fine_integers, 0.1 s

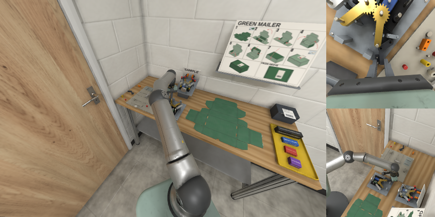R 699 -205 22, 0 0 -100, 18 98 0, 19. Base. Head -21 44. Camera 9 121 627, 67 -26 -69, -36 -93 0
69926,-20460,2180,2790,31265,21,1921,0,0,0,-3647,7665

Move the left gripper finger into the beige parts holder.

69926,-20460,4080,2927,31252,21,0,0,0,0,-3621,7653
